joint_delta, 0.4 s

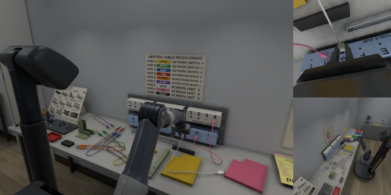R joints 1 43 62 1 42 -2, 726 -13 70, 54 0 -84, 0 100 -1, 20. Torso joints 337. Base. Camera -268 -271 640, 85 45 -29, 46 -89 -1

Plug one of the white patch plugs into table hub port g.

R508512474511514494480 B500500500
